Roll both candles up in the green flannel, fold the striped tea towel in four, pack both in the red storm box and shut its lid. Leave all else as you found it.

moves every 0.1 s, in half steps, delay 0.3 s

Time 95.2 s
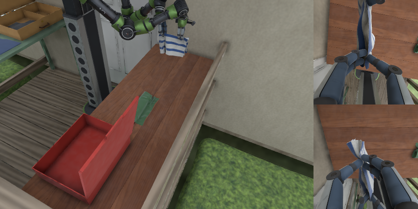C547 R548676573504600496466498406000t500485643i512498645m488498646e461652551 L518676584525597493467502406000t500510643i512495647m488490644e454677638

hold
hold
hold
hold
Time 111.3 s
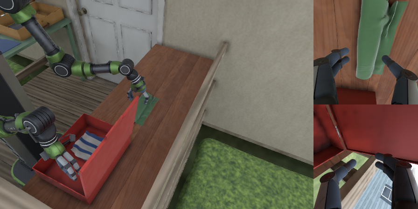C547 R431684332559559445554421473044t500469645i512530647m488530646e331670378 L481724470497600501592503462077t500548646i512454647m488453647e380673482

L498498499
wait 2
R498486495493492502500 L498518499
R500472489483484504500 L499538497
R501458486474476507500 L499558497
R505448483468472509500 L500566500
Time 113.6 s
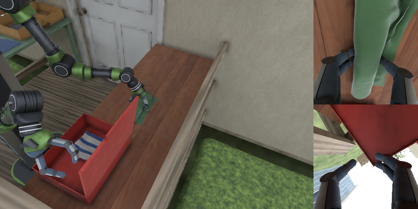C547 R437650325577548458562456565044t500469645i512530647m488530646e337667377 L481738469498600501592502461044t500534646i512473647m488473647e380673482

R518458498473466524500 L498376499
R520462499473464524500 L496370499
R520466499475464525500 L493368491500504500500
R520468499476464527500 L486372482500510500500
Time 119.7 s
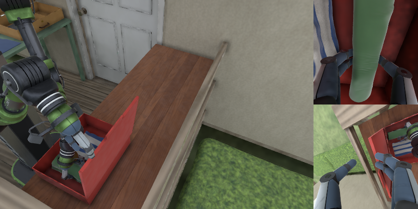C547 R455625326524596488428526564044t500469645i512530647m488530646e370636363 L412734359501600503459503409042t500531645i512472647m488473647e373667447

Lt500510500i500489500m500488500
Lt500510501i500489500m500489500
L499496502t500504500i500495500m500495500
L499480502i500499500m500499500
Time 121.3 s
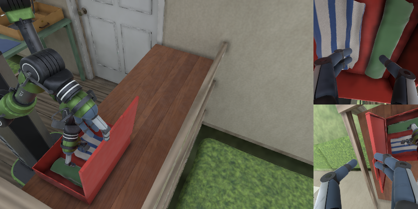C547 R465627345526596492417526550040t500471645i512528646m488528647e372635372 L418720376501600500472501404064t500541646i512460647m488460647e368673460

R508502529501492498500 L538458638498470499500
R502500512 L537460635500470500500
L538462633501470498500
L537464635502470501500
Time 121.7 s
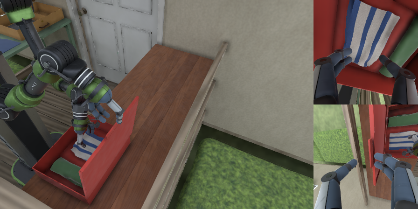C547 R469628356526596495413526541040t500471646i512528646m488528647e374634376 L424713398502600499488499401063t500541646i512460647m488460647e362676472

L536466637502468501500
L536468639502466501500
L537468641502466501500
L537468641502466501500
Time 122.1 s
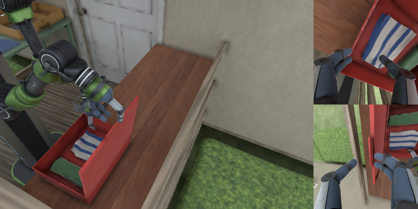C547 R469628357527596495412526541040t500471646i512528646m488528647e374634376 L430707420502600499505499400063t500541646i512460647m488460647e357678479

L537468641502466501500
L535470641502466501500
L534470638502466501500
L529474617502472501500
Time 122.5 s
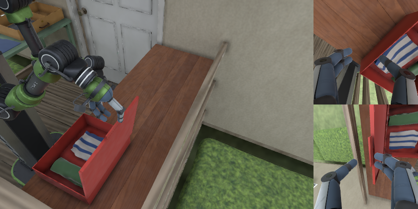C547 R469628357527596495412526541040t500471646i512528646m488528647e374634376 L436702443501600499524499403063t500541646i512460647m488460647e354678483

L522480591502478501500
L514488557
hold
hold
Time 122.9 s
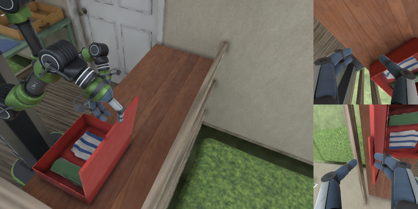C547 R469628357527596495412526541040t500471646i512528646m488528647e374634376 L441698461501600499538499408063t500541646i512460647m488460647e355678484

L499498502502498501500
hold
hold
hold
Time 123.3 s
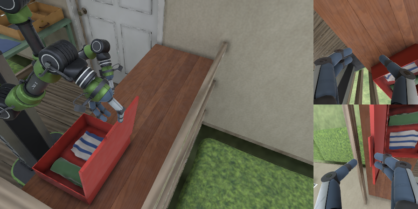C547 R469628357527596495412526541040t500471646i512528646m488528647e374634376 L442697466500600500542500409063t500541646i512460647m488460647e356678484

R494516500
R489536500
R484560502
R481572503t500502500i500498501m500498500
R468566511499500497500t500504499i500498500m500496499
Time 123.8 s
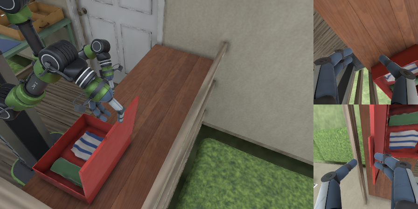C547 R469630357527596495412526541040t500471646i512528646m488528647e373636377 L442697466500600500543500410063t500541646i512460647m488460647e356678484

R452550518498500495500t500503500i500497500m500496500
R435528528497500492500t500505500i500495500m500495500
R424510535495500490500t500504499i500496499m500497499
R414502539494500487500t500513496i500490497m500491497
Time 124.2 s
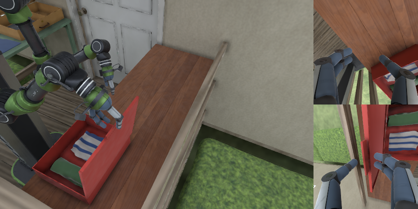C547 R466640358527596495413527541036t500473645i512527647m488526647e366645378 L442697466500600500543500410063t500541646i512460647m488460647e356678484

R408500541493500484500t500520492i500485495m500485495
R406504542490500481500t500516493i500489496m500489496
R403510545489500479500t500493503i500504502m500505502
R392518550488500476500t500487506i500508504m500509504
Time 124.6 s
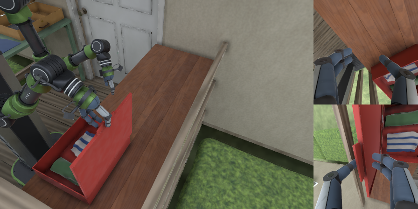C547 R455642363533594492415534540022t500481644i512520645m488519645e356655382 L442697466500600500543500410063t500541646i512460647m488460647e356678484

R382526554487500473500t500486506i500509504m500510504
R377538555488500476500i500504501m500504501
R380546554489500479500m500500499
R391550547492500482500t500501499i500499499m500499499
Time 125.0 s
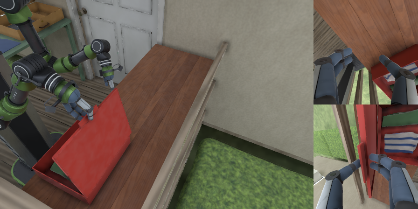C547 R439644370545588487420546537025t500478645i512520646m488520646e338668387 L442697466500600500543500410063t500541646i512460647m488460647e356678484

R401554543493500484500t500503499i500499500m500499500
R406564542493500486500t500504498
R403578545493500486500t500503499
R403590545494500487500
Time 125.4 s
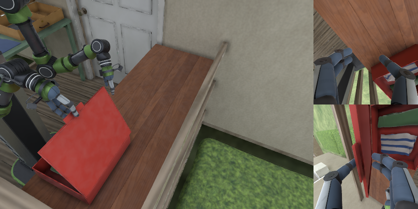C547 R421651379555581482426558534031t500474647i512522646m488522646e312677390 L442697466500600500543500410063t500541646i512460647m488460647e357678484

R405598544494500487500
R411608540495498490500i500499500m500499500
R419616537495498491500
R429622532497498492500
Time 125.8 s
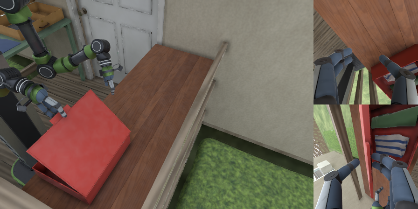C547 R406664386561576479431565533028t500477645i512522647m488522647e285678385 L442697466500600500543500410063t500541646i512460647m488460647e357678484

R440624528
R455614521498500495500t500504499i500497499m500496499
R466598515t500506498i500494498m500494498
R477584510499500497500t500500501i500499500m500499500
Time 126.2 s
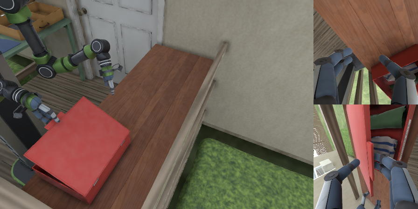C547 R393682391565572477434569531027t500477645i512522647m488522647e267673375 L442697466500600500543500410063t500541646i512460647m488460647e357678484

R482574508t500498501
R487564506
R491554505i500501500
R495544502
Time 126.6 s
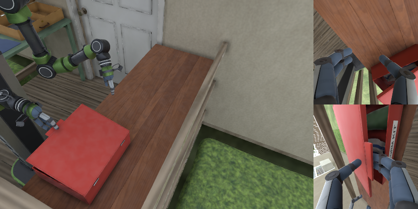C547 R388698394567571476436571530022t500480645i512519646m488519646e264671371 L442697466500600500543500410063t500541646i512460647m488460647e357678484

R495538502
R497534503
R497534501m500499499
R497534501
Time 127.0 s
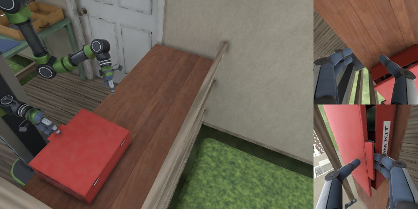C547 R387707394567571476436571530025t500479645i512521647m488521647e264671370 L442697466500600500543500410063t500541646i512460647m488460647e357678484

R498534499
R500530500
R500528500
R500522500t500502500
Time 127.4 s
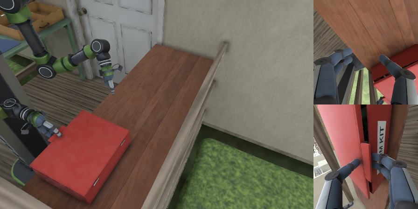C547 R387712394567571476436571530025t500478646i512521646m488520646e264671370 L442697466500600500543500410063t500541646i512460647m488460647e357678484

R503512499500500500500
hold
hold
Rt500502500
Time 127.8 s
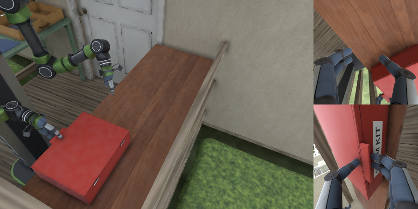C547 R387716394567570476436571530026t500477645i512521646m488520646e265671370 L442697466500600500543500410063t500541646i512460647m488460647e356678484

hold
Rt500503500
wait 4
Rt500504499 L502500501
hold
hold
R493500502t500494500i500509500m500509500
R483492506t500483500i500517500m500518500
R472480511t500480500i500516500
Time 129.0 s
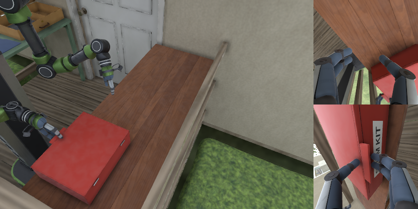C547 R387716394568570476437571530025t500478645i512521646m488520646e265672370 L442697466500600500543500410063t500541646i512460647m488460647e357678484

R466468517t500485500m500511500
R464456525t500495500
R472442532t500501500
R492426546
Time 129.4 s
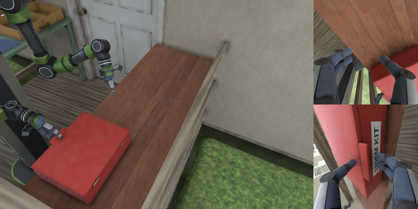C547 R385715395567570476436571530051t500465646i512533647m488533646e264671369 L442697466500600500543500410063t500541646i512460647m488460647e357678484

R510418558
R517426556
R517444545
R510466530
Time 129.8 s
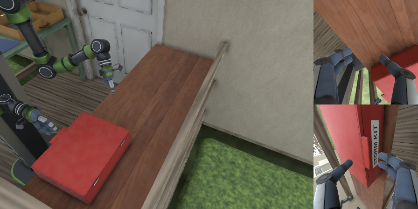C547 R381704401567570477436571530060t500460645i512537646m488537646e268671364 L442697466500600500543500410063t500541646i512460647m488460647e357678484

R505482515
hold
hold
hold
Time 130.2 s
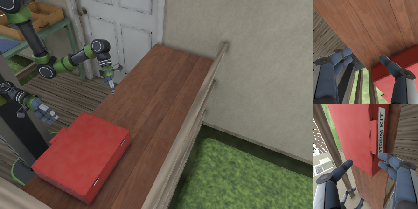C547 R383696408567571476436571530060t500460645i512537646m488537646e273673366 L442697466500600500543500410063t500541646i512460647m488460647e357678484

hold
hold
hold
R500500500
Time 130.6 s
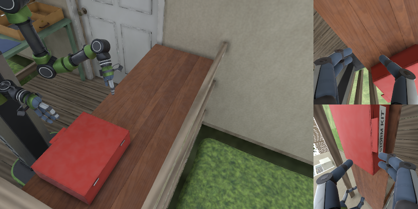C547 R383695408567571476436571530060t500460645i512537646m488537646e273673366 L442697466500600500543500410063t500541646i512460647m488460647e357678484

hold
hold
hold
hold
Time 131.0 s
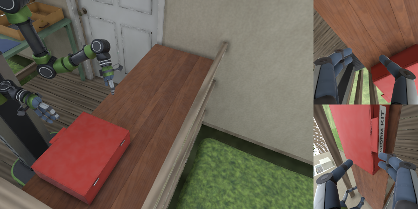C547 R383695408567571477436571530060t500460645i512537646m488537646e273673366 L442697466500600500543500410063t500541646i512460647m488460647e357678484

hold
hold
hold
hold
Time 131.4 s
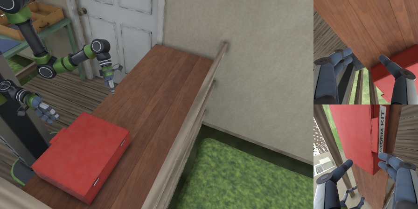C547 R383695408567571476436571530060t500460645i512537646m488537646e273673367 L442697466500600500543500410063t500541646i512460647m488460647e357678484

done
